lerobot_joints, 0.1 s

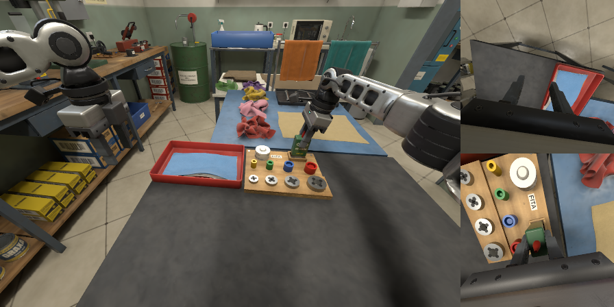R joints 89 22 -90 32 -80 86 -75, 625 -249 89, 2 19 -98, 99 -11 0, 30. L joints 104 54 -90 102 100 -99 -48, 437 253 193, 0 -1 -100, 99 -10 0, 50. Torso joints 374. Base. Head 0 39. Camera 126 0 438, 78 0 -63, 0 -100 0
{"right_j1.pos": 88.6, "right_j2.pos": 22.2, "right_j3.pos": -90.0, "right_j4.pos": 31.7, "right_j5.pos": -79.7, "right_j6.pos": 85.5, "right_j7.pos": -74.7, "right_grip.pos": 27, "left_j1.pos": 103.5, "left_j2.pos": 54.5, "left_j3.pos": -90.0, "left_j4.pos": 101.9, "left_j5.pos": 100.4, "left_j6.pos": -98.9, "left_j7.pos": -47.5, "left_grip.pos": 46, "t1.pos": 374.1, "forward.pos": 0.0, "left.pos": 0.0, "turn_left.pos": 0.0, "pan.pos": 0.0, "tilt.pos": 39.0}

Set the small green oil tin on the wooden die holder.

{"right_j1.pos": 88.5, "right_j2.pos": 22.0, "right_j3.pos": -90.0, "right_j4.pos": 31.2, "right_j5.pos": -79.7, "right_j6.pos": 85.5, "right_j7.pos": -75.0, "right_grip.pos": 24, "left_j1.pos": 103.5, "left_j2.pos": 54.5, "left_j3.pos": -90.0, "left_j4.pos": 101.9, "left_j5.pos": 100.4, "left_j6.pos": -98.9, "left_j7.pos": -47.5, "left_grip.pos": 46, "t1.pos": 374.1, "forward.pos": 0.0, "left.pos": 0.0, "turn_left.pos": 0.0, "pan.pos": 0.1, "tilt.pos": 39.0}
